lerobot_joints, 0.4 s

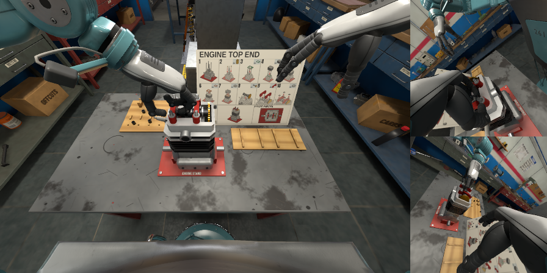R joints 123 67 -79 117 115 -76 -4, 431 -216 329, 0 0 -100, 50 87 0, 96, tips 16 -12 123, 21 105 124, 4 106 126. L joints 119 46 -88 120 112 -61 -6, 409 77 260, -4 2 -100, -17 99 2, 13, tips 18 -27 106, 17 -67 108, 6 -43 74. Torso joints 215. Base. Head 0 55. Camera 180 0 497, 57 0 -82, 0 -100 0
{"right_j1.pos": 123.3, "right_j2.pos": 67.2, "right_j3.pos": -79.2, "right_j4.pos": 117.4, "right_j5.pos": 115.3, "right_j6.pos": -75.6, "right_j7.pos": -4.2, "right_grip.pos": 100, "right_thumb_x.pos": 15.6, "right_thumb_y.pos": -12.4, "right_thumb_z.pos": 123.0, "right_index_x.pos": 21.3, "right_index_y.pos": 105.4, "right_index_z.pos": 123.9, "right_middle_x.pos": 3.7, "right_middle_y.pos": 106.4, "right_middle_z.pos": 125.5, "left_j1.pos": 118.7, "left_j2.pos": 46.2, "left_j3.pos": -87.9, "left_j4.pos": 120.1, "left_j5.pos": 112.1, "left_j6.pos": -61.0, "left_j7.pos": -5.6, "left_grip.pos": 13, "left_thumb_x.pos": 17.5, "left_thumb_y.pos": -27.1, "left_thumb_z.pos": 106.4, "left_index_x.pos": 17.4, "left_index_y.pos": -66.7, "left_index_z.pos": 107.7, "left_middle_x.pos": 6.3, "left_middle_y.pos": -43.3, "left_middle_z.pos": 73.9, "t1.pos": 214.5, "forward.pos": 0.0, "left.pos": 0.0, "turn_left.pos": 0.0, "pan.pos": 0.1, "tilt.pos": 54.9}

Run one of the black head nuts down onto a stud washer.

{"right_j1.pos": 123.3, "right_j2.pos": 67.2, "right_j3.pos": -79.2, "right_j4.pos": 117.4, "right_j5.pos": 115.3, "right_j6.pos": -75.6, "right_j7.pos": -4.2, "right_grip.pos": 100, "right_thumb_x.pos": 15.6, "right_thumb_y.pos": -12.6, "right_thumb_z.pos": 123.5, "right_index_x.pos": 21.4, "right_index_y.pos": 106.2, "right_index_z.pos": 124.4, "right_middle_x.pos": 3.7, "right_middle_y.pos": 106.5, "right_middle_z.pos": 125.5, "left_j1.pos": 120.6, "left_j2.pos": 45.5, "left_j3.pos": -85.6, "left_j4.pos": 118.2, "left_j5.pos": 115.0, "left_j6.pos": -63.8, "left_j7.pos": -5.7, "left_grip.pos": 14, "left_thumb_x.pos": 16.8, "left_thumb_y.pos": -27.0, "left_thumb_z.pos": 107.0, "left_index_x.pos": 17.4, "left_index_y.pos": -66.6, "left_index_z.pos": 107.7, "left_middle_x.pos": 6.3, "left_middle_y.pos": -43.4, "left_middle_z.pos": 74.1, "t1.pos": 214.5, "forward.pos": 0.0, "left.pos": 0.0, "turn_left.pos": 0.0, "pan.pos": 0.0, "tilt.pos": 55.0}
